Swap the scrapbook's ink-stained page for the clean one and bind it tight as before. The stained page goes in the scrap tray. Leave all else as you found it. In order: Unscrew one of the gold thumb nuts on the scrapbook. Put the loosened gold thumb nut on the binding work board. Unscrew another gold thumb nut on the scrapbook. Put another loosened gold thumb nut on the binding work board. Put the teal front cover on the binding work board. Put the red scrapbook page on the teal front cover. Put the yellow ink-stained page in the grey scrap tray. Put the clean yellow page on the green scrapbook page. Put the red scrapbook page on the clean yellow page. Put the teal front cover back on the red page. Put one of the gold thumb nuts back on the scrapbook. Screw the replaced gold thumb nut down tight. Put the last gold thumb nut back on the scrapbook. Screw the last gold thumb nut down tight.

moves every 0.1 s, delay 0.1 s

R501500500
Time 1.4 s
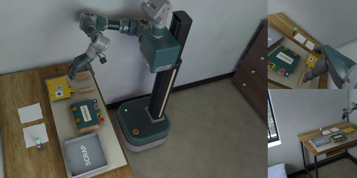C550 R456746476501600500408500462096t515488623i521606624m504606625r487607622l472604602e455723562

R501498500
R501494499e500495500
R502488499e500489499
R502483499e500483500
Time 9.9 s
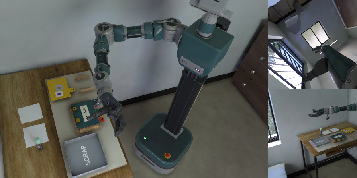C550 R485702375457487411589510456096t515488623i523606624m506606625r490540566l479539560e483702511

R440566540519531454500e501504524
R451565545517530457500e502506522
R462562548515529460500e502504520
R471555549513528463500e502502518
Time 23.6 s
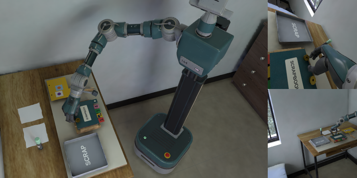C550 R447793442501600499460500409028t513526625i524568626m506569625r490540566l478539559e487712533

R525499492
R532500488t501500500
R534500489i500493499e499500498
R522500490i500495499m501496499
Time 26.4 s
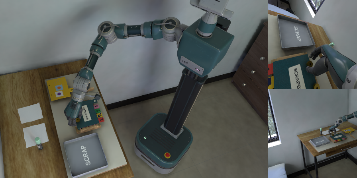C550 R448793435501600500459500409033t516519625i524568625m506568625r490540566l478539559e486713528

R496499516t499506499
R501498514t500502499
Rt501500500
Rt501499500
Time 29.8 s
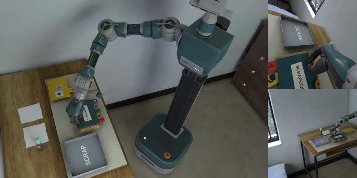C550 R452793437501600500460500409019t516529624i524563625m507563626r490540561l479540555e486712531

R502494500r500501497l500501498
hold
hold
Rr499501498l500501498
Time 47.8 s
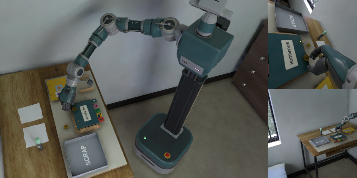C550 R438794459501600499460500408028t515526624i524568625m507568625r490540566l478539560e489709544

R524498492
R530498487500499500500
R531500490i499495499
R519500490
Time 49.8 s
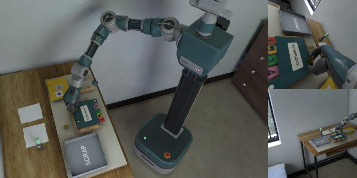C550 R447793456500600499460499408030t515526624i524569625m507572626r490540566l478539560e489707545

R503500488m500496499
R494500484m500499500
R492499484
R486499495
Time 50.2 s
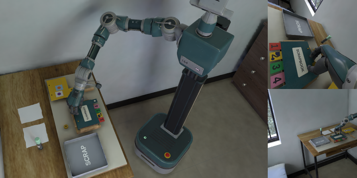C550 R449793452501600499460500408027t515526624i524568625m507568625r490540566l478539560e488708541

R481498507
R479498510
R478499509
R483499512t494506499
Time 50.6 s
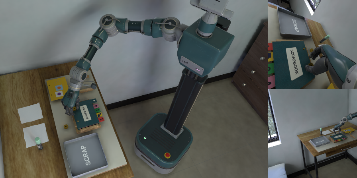C550 R442793452501600499460500408034t523519625i524568625m507568625r490540566l478539560e488709539

R495500516t496507499
R503498520t499502500
R509497515
R517498503
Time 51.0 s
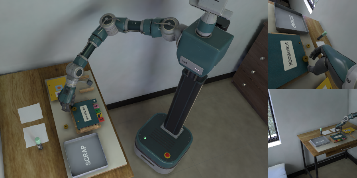C550 R438793459501600499460499408027t514526625i524568625m507568625r490540566l478539560e489708544

R525499491
R530500487
R531501490
R519500491
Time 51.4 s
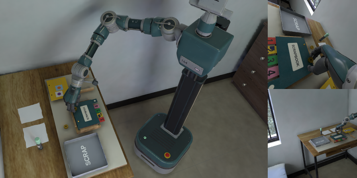C550 R447793456500600499460499408030t514526625i524569625m507572626r490540566l478539560e489707545

R504500489e496501489
R495499484
R491499484
R486499495
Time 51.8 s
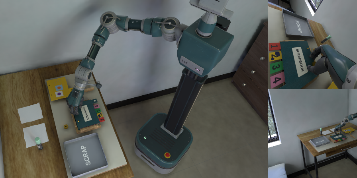C550 R448793451501600499460500408028t514526625i524568625m507568626r490540566l478539560e488708540

R481499507
R479499510
R478499509t494501499
R483498512t494507499
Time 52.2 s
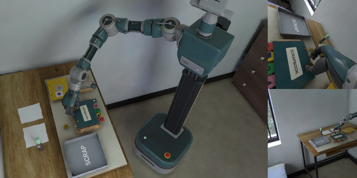C550 R441793453501600500460500408036t519518626i524568625m507568626r490540566l478539560e488709539

R496500516t497506499
R504498519t499502500
R509497515
R516498503t501499500
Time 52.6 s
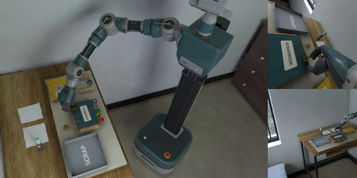C550 R438793459501600499460499408027t514526624i524568625m507568626r490540566l478539560e489708544

R524500492
R530500487
R532500490
R519500490
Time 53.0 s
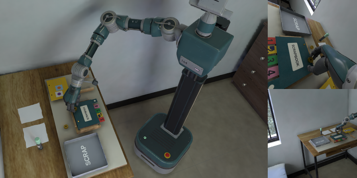C550 R447793456500600499460499408030t515525624i524569625m507572626r490540566l478539560e489707545

R504500489
R498499491
hold
hold
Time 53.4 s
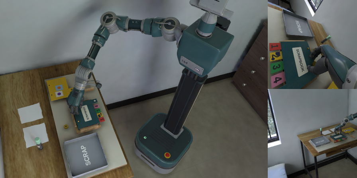C550 R449793453501600499460500408028t515525624i524568625m507568626r490540566l478539560e489708543

R502499500
R501499499
R499500494
R495500490e497501489
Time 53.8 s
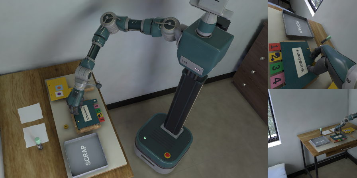C550 R449793452501600499460500408028t515525624i524568625m507568626r490540566l478539560e489708543

R488500496500501500500
R481499506
R479499510
R480499509t495502500
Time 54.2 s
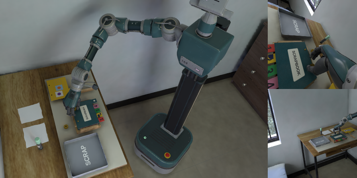C550 R443793452501600499460500409032t520521625i524568625m507568626r490540566l478539560e488709539

R486499511t494507499
R496499516t498507499
R503498519t500502500
R509498515t501500500
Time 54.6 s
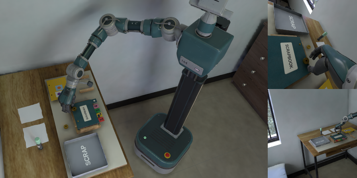C550 R438793458501600499459500409027t514526624i524568625m507568626r490540566l478539560e489708543

R517499502
R525500491t501499500
R532500487
R532500491
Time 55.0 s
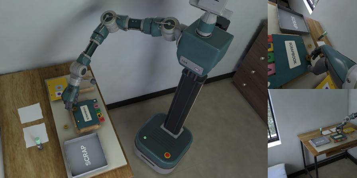C550 R443793458500600499459499409030t515526624i524573626m507568625r490540566l478539560e489707545

R519500491
R503499488m500497499
R495500483
R491500485e495503483
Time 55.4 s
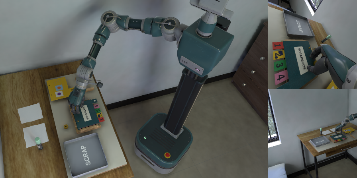C550 R450793453501600499459499409028t515525624i524568625m507568625r490540566l478539560e488708542

R486499496
R480498506m500501500
R479499510
R480499508
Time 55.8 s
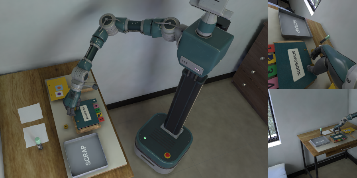C550 R444793451501600499460500409030t519523625i524568625m507568625r490540566l478539560e488708539

R489499509t494508499
R504500512t498507499
R515499508t499503499
R519499500t501500500
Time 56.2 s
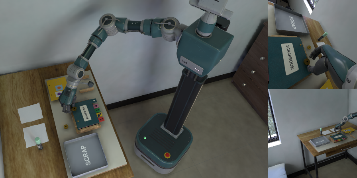C550 R439794456501600499460500409028t514526624i524568625m507569625r490540566l478539560e488708541

R513500496
R505500497
R502499499t500499500
hold
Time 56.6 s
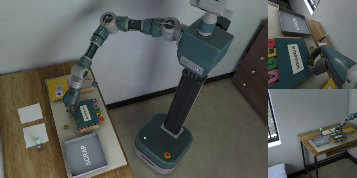C550 R444794455501600499459500409028t515526624i524568625m507569625r490540566l478539560e488708542

hold
hold
R500499500t500505500i500496500m500495500
R499499500
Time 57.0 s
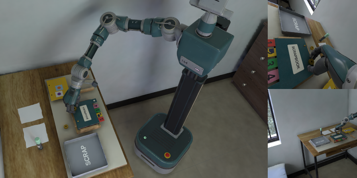C550 R444794455501600499459499409028t515525624i524568625m507569625r490540566l478539560e488708542

Rt500505500i500496500m500495500
Rt500499500i500496500m500495500
Rt500501500i499500500m500499500
Rt501505499i499499500m499498499r500500499l500500499
R502499501t501511497i499498499m499498498r500500497l501500497
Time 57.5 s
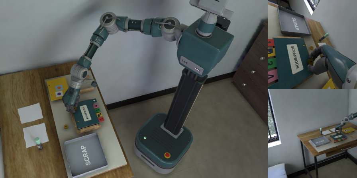C550 R443793455501600499459499409021t515527625i524564625m507563626r490540566l478539560e488708542

Ri500497499m500497498
R502498500i500495499m500496499r500500497l501501497
R502497500r500500497l501500497
R501495500m500495499
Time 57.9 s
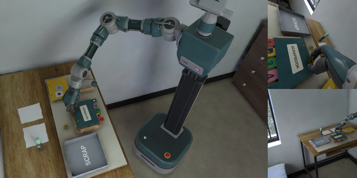C550 R443793456501600499459500409019t515531624i524564626m506564625r490540563l479540556e488708542

R502494500r500500497l500500498
R502494500
R502495500t500508498r500501497l500500498
hold
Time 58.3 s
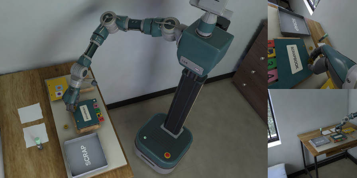C550 R443791456501600499459499409019t515530624i524564626m506563625r490540560l479540554e489707543

Rr500501498l500501498
hold
hold
R494498496r500501499l500501499
R485498492
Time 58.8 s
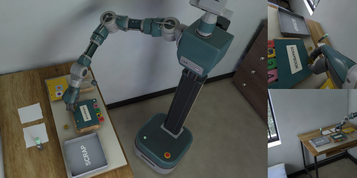C550 R443791456501600499459499409019t515530624i524564626m506563625r490541557l478541552e489707543

R476500487
R471504484t500508498r499501499
R474514486
R482523490
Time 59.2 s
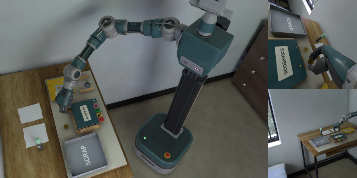C550 R432792450501600499460499409019t515530624i524564626m506563625r490542556l478542551e487713531

R492524496
R498519499e502512485
R501512501
R501507500
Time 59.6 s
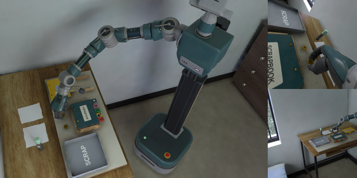C550 R428802448501600499460499409019t515530624i524564626m506563625r490542556l478542551e487718524

R502504500
R502502500
R502500500
hold
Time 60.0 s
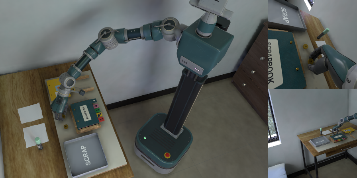C550 R428804448501600499459499409018t515530624i524564626m506563625r490542556l478542551e488719524

hold
Rt500504499i499497499m500498499
Rt500501500i500500501m500499500
Rt500499500i500501500m500501500
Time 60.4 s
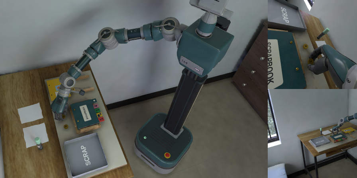C550 R428804448501600499459499409020t515529624i524564626m506563625r490542556l478542551e488720524

Rt500499500i500502500m500502500
Rt500498500i500503500m500503500
Rt500497500i500503500m500503500
Rt500495500i500506500m500506500r500500503l500499503
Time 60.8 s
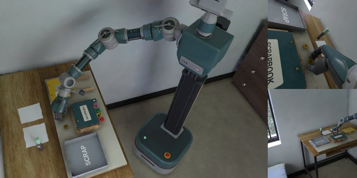C550 R428804448501600499459499409023t515527624i524566626m506566626r490542556l478542551e488720524

Ri500507499r500499504
Rr501497504l501498506
Ri500501500r500499505
Rr500500504l500500503
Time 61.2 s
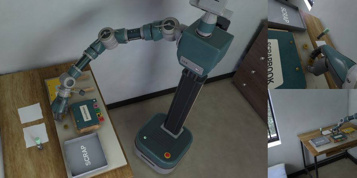C550 R428804448501600499459499409034t515523624i524573625m506571625r490540561l478539557e488720524

Ri500498500r500500504l500500502
R502494500r500500502
R502487500r500500502l501500501
R502476501501499501500l501500501
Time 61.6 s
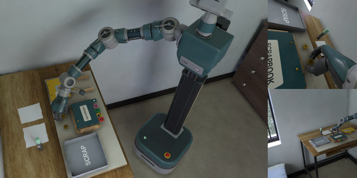C550 R428802448501600499459499409033t515523624i524571625m506571625r490540565l478539559e487718525

R503465501501498501500
R508461502503493503500
R517465504507486507500
R523473506510481510500
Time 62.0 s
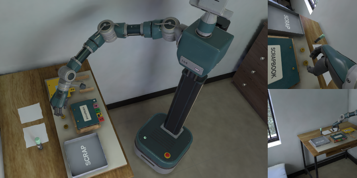C550 R431788449495600504470502405033t515523624i524571625m506571625r490541566l479539559e486710532

R524480507512478511500
R524485508512478511500e500486511
R525489509511478511500e500488510
R525491510511478511500
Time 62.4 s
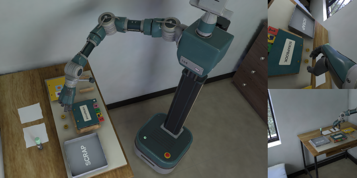C550 R440781453475595516500516401033t515523624i524571625m506571625r490541566l479539559e486703538

R526494511512478511500
R526497512512478511500
R527501513511478511500
R527503514511479510500
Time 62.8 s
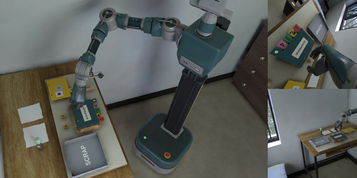C550 R448779458456587520523533409033t515523624i524571625m506571625r490541566l479539559e487701542

R526503514512479510500
R526503514512478511500
R526504514511478511500
R526504515511478511500
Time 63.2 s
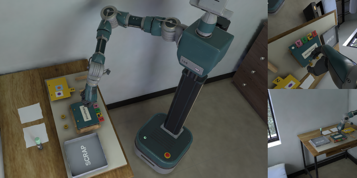C550 R458781463436575516543553427033t515523624i524571625m506571625r490541566l479539559e488700546

R526504515511479511500
R526503515511479511500
R526504516512478511500
R525504516512478511500
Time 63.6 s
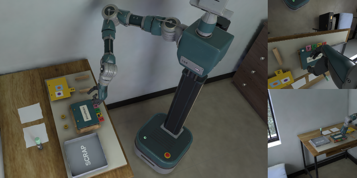C550 R469782470420560503553573457033t515523624i524571625m506571625r490541566l479539559e490700550

R525504515511479511500
R524506515511479511500
R522510515511478511500e502503502
R518516514511478511500e500503498
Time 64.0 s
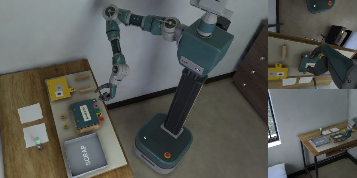C550 R478784475414549487550585483033t515523624i524571625m506571625r490541566l479539559e491701552

R513523511511479511500e499509494
R508526508509483509500
R504524505507488506500
R501516502504493504500
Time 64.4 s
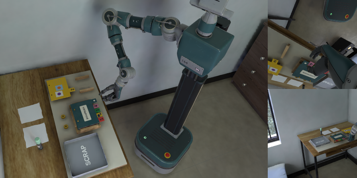C550 R482794479413539469538592508033t515523624i524571625m506571625r490541566l479539559e491705550

R501509501502497502500
R501504501
hold
hold
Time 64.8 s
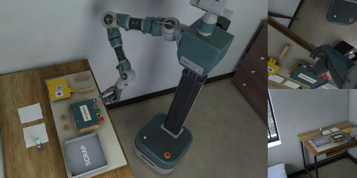C550 R482797479414538466535593513033t515523624i524571625m506571625r490541566l479539559e490707548

hold
R494500498500499500500t500504500i500496500m500495500
R487502495
R483502494500499500500t500504500i500496500m500495500
R482502493501499500500t500504500i500496500m500495500
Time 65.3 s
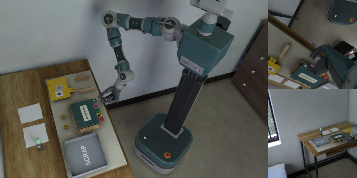C550 R478798478414538466535593513026t515526624i524567625m506567625r490541566l479539559e490707548

R484501494t500504500i500496500
R489500495t500501500i500499500m500499500
R494499497t500504499i500499500m500497499
R497499498t500501500i500499500m500499500
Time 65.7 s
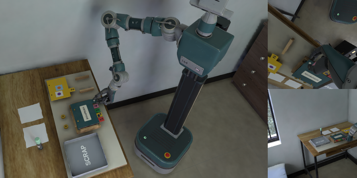C550 R471798476414538465536592514019t515529624i524564625m506563626r490541566l479539559e490706547

Rt500502500m500498500
Rt501505499i499497499m500497499r500500498l500500498
Rt501500500i499500500m500500499r500500501l500499500
Rt500499500i500500501m500502500l500500501
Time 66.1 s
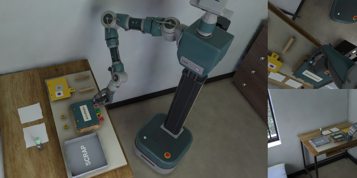C550 R471798475414538465535592514013t516533623i523562625m506560625r490541565l479539558e490706546

Rt499499501i501500501m500499501
Rt499502501i501496500m500496501
Rt500503500i500494499
Rt500505500i500494500m500495500
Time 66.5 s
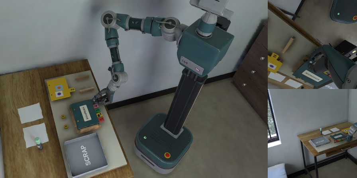C550 R471798475414538465536592514012t515533624i524560625m506559626r490541566l479539560e490706546

Rt500505500i500495500m500494500
Ri500496500m500494500
Rt500504500i500494500m500495500
Rt501507498i499497499m499496498r500500499
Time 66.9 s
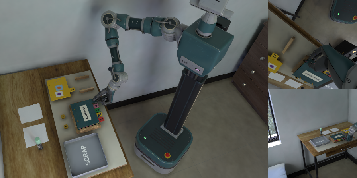C550 R471798475414538465536592514002t515537625i524554625m507553626r490541566l479539560e490706546

Rt502522490i497490495m499489493r500500497l500500498
Rt505536480i496484491m498483488l501500497
R501500500499500501500t506538478i496482491m498481488r500500497
R502500499498500504500m497480488r500500497l501501497
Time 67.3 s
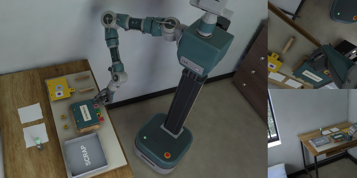C550 R471798475414538465535593514000t516540624i528552625m507552625r490541564l479539558e490706546

R503500499497501507500r500500497
R503500498496501510500i496481490r500500497l500500498
R503500499495501512500i498480490r500500497l500500498
R503499499495501512500
